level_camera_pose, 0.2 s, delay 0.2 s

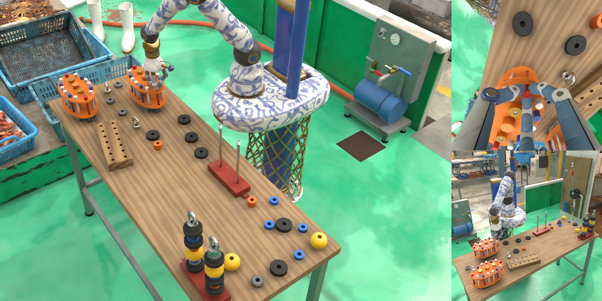R -289 1172 1725, 2 100 1, -87 2 -50, 9, tips 0 -12 145, 10 6 146, -11 7 146. Base. Camera 1326, 1 67 74, 100 -1 0
R428793681502600501413502450009t500500500i500500500m500500500 B500500500

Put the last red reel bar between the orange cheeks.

R428795681502600501413502450011t500499500i501501500m499500500
